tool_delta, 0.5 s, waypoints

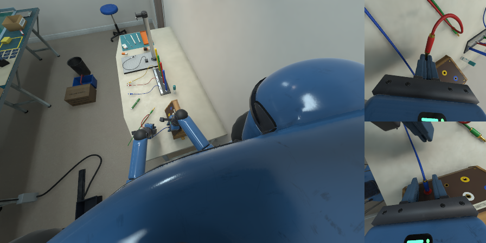R -92 804 350, -39 92 8, -20 -16 97, 36. L -209 820 351, 8 83 56, 11 -56 82, 5. Camera 1685, 0 90 44, 100 0 0

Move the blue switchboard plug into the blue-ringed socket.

R500500500500500500464 L500500500500500500496
